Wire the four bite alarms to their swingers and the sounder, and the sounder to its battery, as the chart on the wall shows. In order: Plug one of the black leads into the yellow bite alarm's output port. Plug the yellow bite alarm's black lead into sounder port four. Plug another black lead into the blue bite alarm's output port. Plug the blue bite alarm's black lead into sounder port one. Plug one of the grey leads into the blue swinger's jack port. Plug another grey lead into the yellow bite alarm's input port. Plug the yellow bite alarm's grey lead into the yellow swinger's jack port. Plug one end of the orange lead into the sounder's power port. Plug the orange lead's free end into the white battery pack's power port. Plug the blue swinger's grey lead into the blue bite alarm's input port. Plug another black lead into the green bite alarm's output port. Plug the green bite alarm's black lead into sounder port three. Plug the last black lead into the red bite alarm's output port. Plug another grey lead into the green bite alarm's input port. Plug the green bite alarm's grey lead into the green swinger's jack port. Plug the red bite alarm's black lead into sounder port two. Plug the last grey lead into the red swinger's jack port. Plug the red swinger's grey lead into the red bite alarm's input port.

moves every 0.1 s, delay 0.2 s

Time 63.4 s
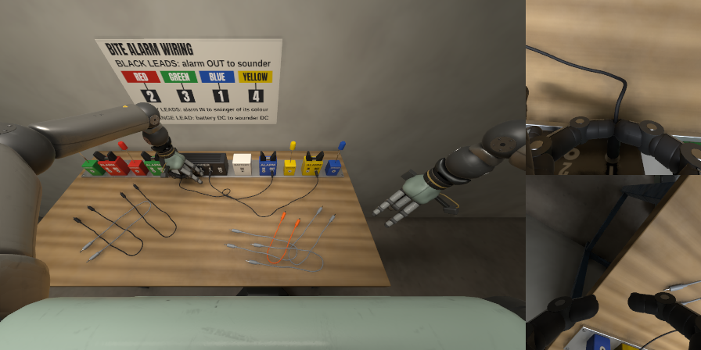C552 R614633326486599508423495436025t500478629i523602629m500520631r477603629e646548251 L414654370505600498400505504000t500510629i523415643m500494631r477422645e390554306 E500552

L502494510507500499500
hold
L501496504501501500500
L500498499499501500500
L500499498
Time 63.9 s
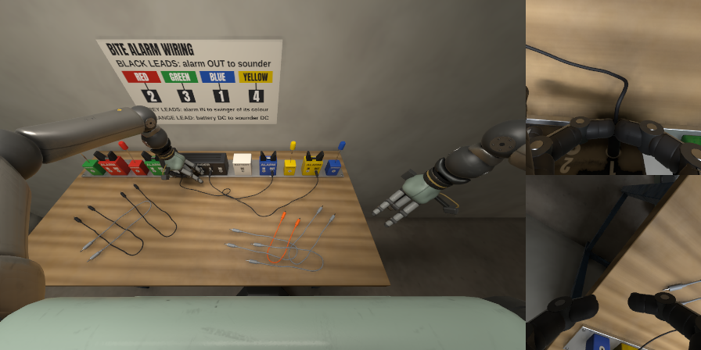C552 R614633326486599508423495436025t500478629i523602629m500520631r477603629e646547252 L414654371505600504400505504000t500510629i523415643m500494631r477422645e386554304 E500552

hold
hold
R488500495501497500500
R475502493501495500500 Lt500490493i500496497m500516487r500494497
R462504490500493500500 L500498499t500502499i500488491m500500496r500483491
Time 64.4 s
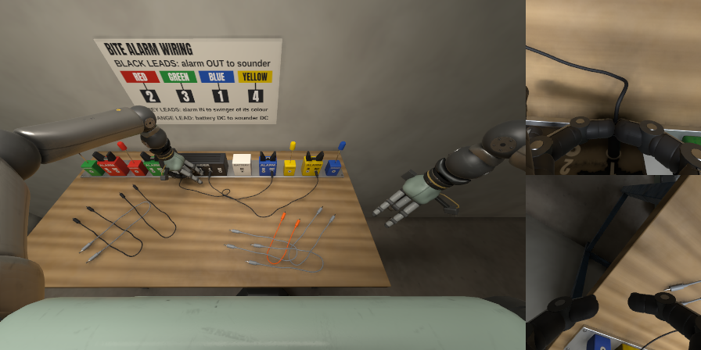C552 R612633325486599508424495435025t500478629i523602629m500520631r477603629e646548250 L414654369505600503400505504000t500510629i523415643m500494631r477422645e386554302 E500552

R450506487500491500500 L500496498t500510500i500487491m500488499r500482489
R443506485500489500500 L500489495t500512501i500487491m500485500r500485490
R443506484500489500500 L498481491t500511500i500491493m500486501
R442507484500489501500 L493471483501503500500t500505500m500494501r500494495
R442507484500489501500 L485467475501507499500e477483476
